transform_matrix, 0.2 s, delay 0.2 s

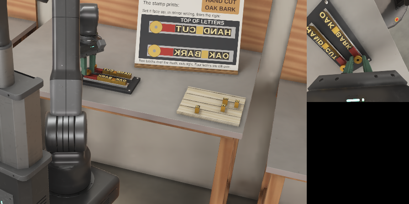R 486 219 898, 0 0 -100, -95 31 0, 25. Camera -921 -749 1800, 77 38 -52, 48 -88 7
matrix: -0.311 -0.950 -0.001 0.486 -0.950 0.311 0.000 0.219 0.000 0.001 -1.000 0.898; gripper: 0.025

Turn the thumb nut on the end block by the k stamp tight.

matrix: -0.585 -0.811 -0.002 0.485 -0.811 0.585 0.000 0.219 0.001 0.001 -1.000 0.898; gripper: 0.040
